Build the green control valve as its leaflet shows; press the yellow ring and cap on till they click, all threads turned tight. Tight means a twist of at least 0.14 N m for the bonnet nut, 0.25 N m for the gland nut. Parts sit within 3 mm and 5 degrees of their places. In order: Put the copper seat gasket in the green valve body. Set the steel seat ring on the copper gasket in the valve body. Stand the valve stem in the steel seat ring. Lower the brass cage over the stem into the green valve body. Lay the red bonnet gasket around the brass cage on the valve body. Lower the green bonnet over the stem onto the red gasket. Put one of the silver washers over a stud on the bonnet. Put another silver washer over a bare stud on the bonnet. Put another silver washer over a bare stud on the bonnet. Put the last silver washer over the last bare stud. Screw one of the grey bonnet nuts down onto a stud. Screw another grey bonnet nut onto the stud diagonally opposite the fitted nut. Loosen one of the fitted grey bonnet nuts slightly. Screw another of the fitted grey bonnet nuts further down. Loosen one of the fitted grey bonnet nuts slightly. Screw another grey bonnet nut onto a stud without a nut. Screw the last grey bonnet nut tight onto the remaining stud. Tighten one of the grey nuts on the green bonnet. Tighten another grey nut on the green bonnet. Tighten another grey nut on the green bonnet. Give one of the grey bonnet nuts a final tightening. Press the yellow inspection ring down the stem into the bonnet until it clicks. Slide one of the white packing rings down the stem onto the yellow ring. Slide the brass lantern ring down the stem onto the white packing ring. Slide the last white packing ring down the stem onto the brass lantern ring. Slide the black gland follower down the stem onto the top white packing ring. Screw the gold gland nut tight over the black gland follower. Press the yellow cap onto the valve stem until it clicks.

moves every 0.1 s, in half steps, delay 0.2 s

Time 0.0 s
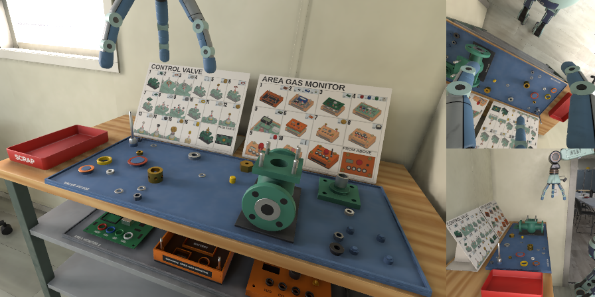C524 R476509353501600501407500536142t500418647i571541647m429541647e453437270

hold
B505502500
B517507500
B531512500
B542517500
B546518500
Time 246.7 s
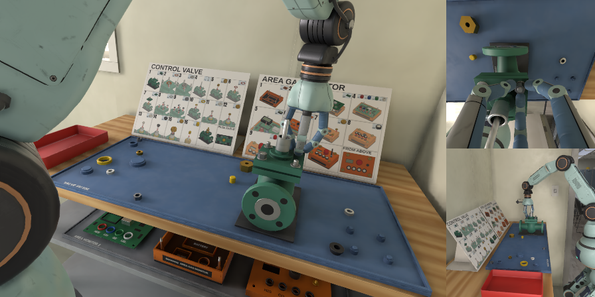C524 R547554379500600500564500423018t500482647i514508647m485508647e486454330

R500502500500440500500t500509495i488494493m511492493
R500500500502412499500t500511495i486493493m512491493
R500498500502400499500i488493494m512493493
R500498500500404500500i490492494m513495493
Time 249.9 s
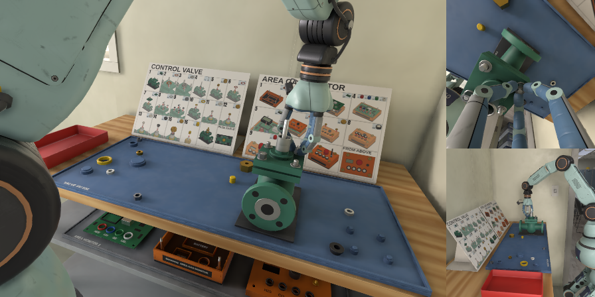C524 R547554379500600500597500478012t500486646i508509646m485504646e486454330

Ri482479483m530492481
Rm530493481
hold
Rt499519489i483478484m530494482
hold
Rt499519489i484477483m531495481
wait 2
Rt499519489i484476483m531496481
hold
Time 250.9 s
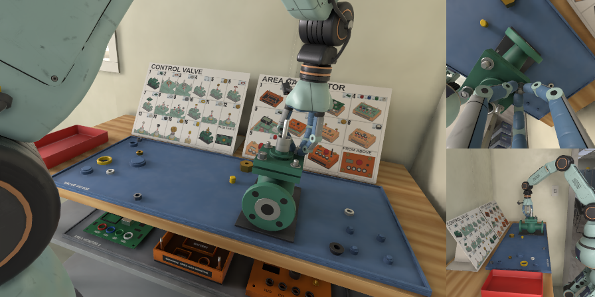C524 R547554379500600500599500483012t500486646i508509645m486504646e486454330

Rt499520489i485475483m532496481
Rt499520489i485474483
Rt499520489m532497481
Rt499520489
Rt499520489m533497481
Rt498520489i485473482m533498481
Rt498520489
Rt498520489i485472482
Rt498520489
Rt498520488m533498480
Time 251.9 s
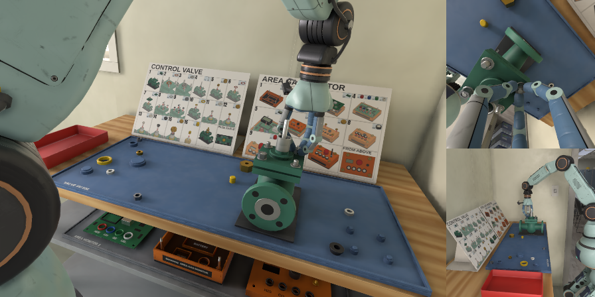C524 R547554379500600500598500482012t500486646i509509646m486505646e486454330

Rt498520488i486472481m533499480
Rt498520488
Rt498520488i485472481
Rt498520488
Rt498520488
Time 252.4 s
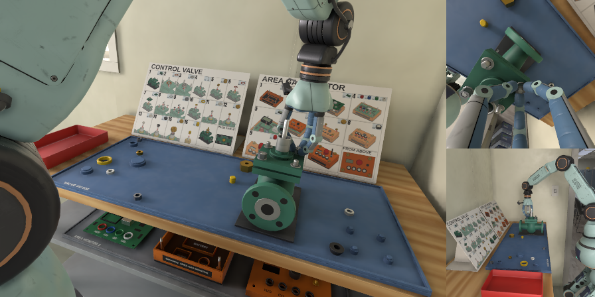C524 R547554379500600500598500482012t500486646i510508646m487505646e486454330

Rt498520488m533499480
Rt498520488
Rt498520488
Rt498520489
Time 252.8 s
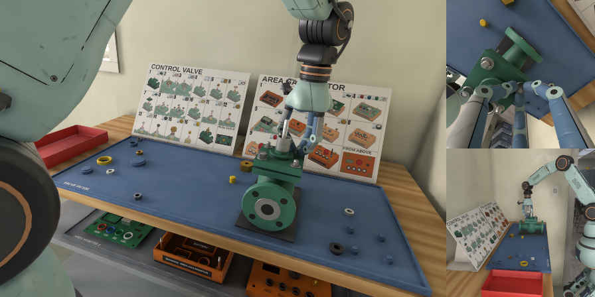C524 R547554379500600500598500482012t500486646i510508646m487506646e486454330

Rt498520489m532498481
Rt498519489m530496482
Rt500519489i478501488m503483494
R505500498i477502489m496486500
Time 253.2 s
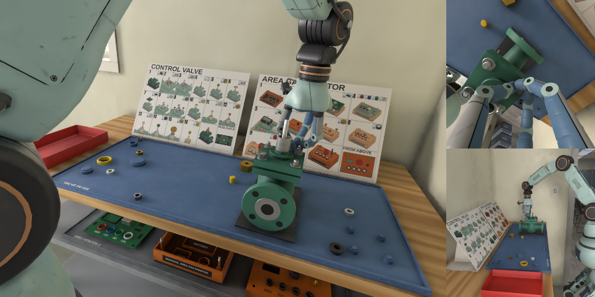C524 R547554379500600500599500483011t500488645i509491640m513509633e486454330

Rt500496502i498513507m481496514
Ri498513506
Ri496511505m487498510
Rt500506498i493508499m490497505
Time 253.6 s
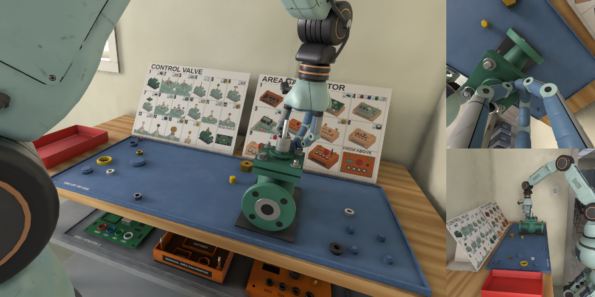C524 R547554380500600500599500484007t500488646i509492642m508504637e486454330

Rt500515494i482501491m499492498
Rt500521489i473495483m508488491
Rt500522488i474491481m512489489
Rt500512492i485498490m504493495
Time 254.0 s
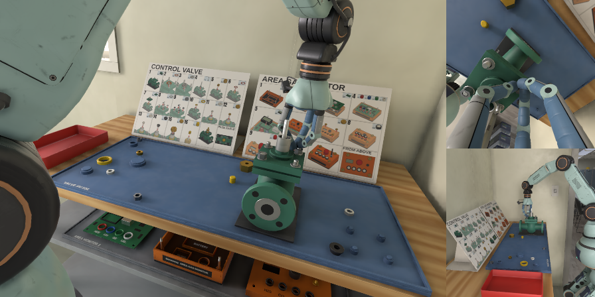C524 R547553380500600501599500484004t500488646i510495644m506505640e486454329

Rt500498499i501507500m488503504
Rt500489501i512514504m477509507
Ri513514505m476510508
Rt500492501m475509508
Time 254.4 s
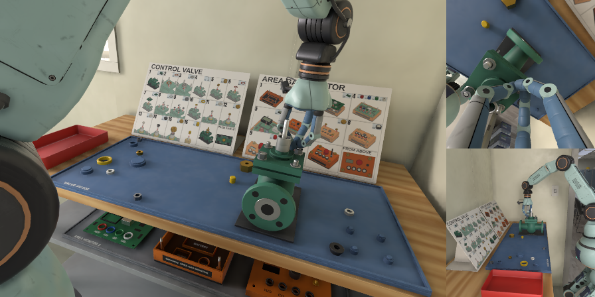C524 R547553380500600501599500484006t500487645i510493642m505506639e486454330

Rt500497500i503509501m476508508
Rm475507508
Ri499504500m475506508
Rm478503507
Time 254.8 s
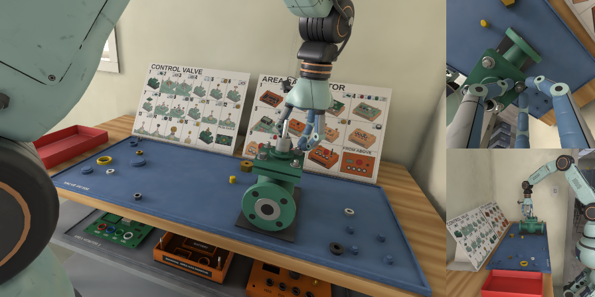C524 R547553379501600501599499484022t500478646i519508646m492511641e486454329

Rm502497500
Rm510496498
Rm511497498
R500500500500502500500m508497498
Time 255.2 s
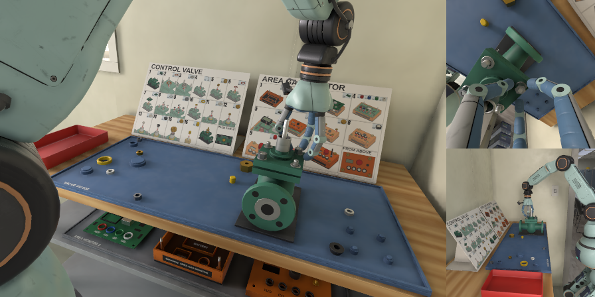C524 R547554379500600500599500484034t500478646i519510646m472514648e486454330

R500500500500518500500m503498499
R500500500500538500500m501499500
R500500500500550500500
R500500500500552500500
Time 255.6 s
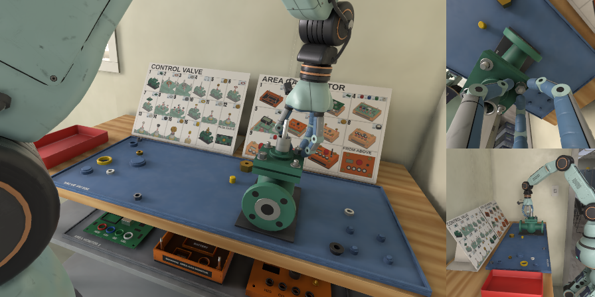C524 R547554379500600500597500474027t500478646i519510646m481511646e486454330

R500500500500534500500
R500500500500512500500
hold
hold
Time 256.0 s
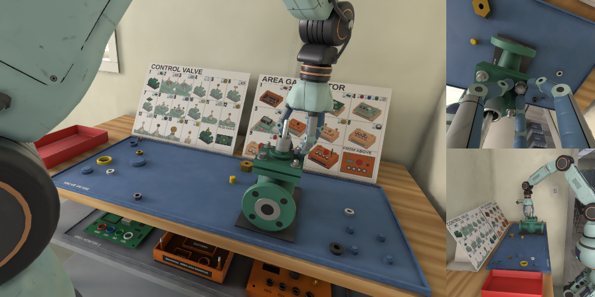C524 R547554379500600500584500446027t500478646i519510646m481511647e486454330

R500500500500532500500
R500500500500564500500t500504501i496498501m505497500
R500500500500568500500
R500500500500556500500t500505500i495498500m505497500
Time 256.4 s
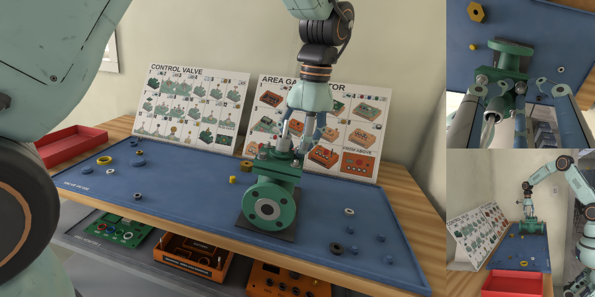C524 R547554379500600500574500433027t500478646i519510646m481511647e486454330

R500500500498542501500t500506500i494497500m505497500
R500500500500528500500t500506499i495497499m501500499
R500500500500512500500t500501499i498499499m502499499
R500500500500504500500t500512493i484491490m518489489
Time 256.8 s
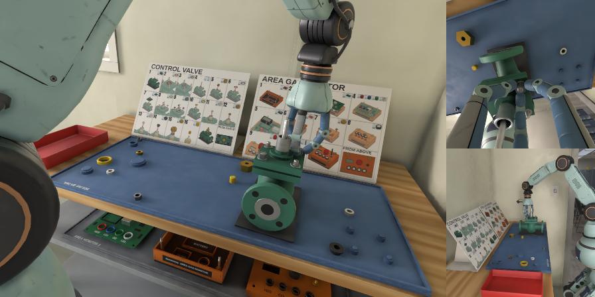C524 R547554379500600500543500410016t500484647i514508647m486508648e486454330

Rt500522487i472484479m530483479
R500500500t500524486i471483477m531483476
Rt500524485i471483476m532483475
Rt500527483i468481472m534481471
